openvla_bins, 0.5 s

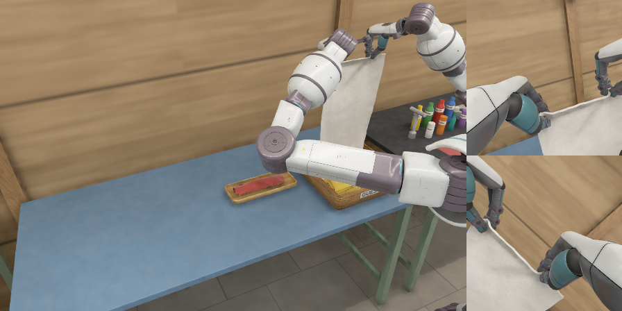R 571 -422 1544, -5 60 80, -55 -68 48, 0, tips 18 49 153, 31 61 154, 6 63 154. L 394 -363 1493, 27 48 84, 38 75 -55, 0, tips 22 -47 153, 30 -65 155, 7 -60 154. Base. Camera 1898, -4 -84 -55

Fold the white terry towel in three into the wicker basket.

130 152 142 127 128 129 0 128 128 128 128 128 128 128 128 128 131 151 143 128 128 128 0 128 128 128 128 128 128 128 128 128 128 128 128
